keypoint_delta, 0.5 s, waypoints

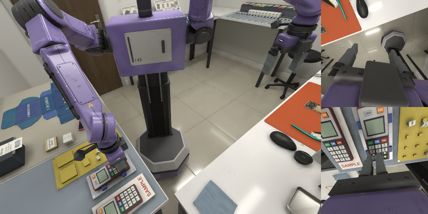R -184 506 261, 0 100 1, -58 0 82, 14. L 425 302 507, 0 100 0, -99 0 -11, 94. Base. Camera 559, -5 67 74, 100 7 0

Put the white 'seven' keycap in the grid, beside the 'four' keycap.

R502508498498500503504500496 L500500500
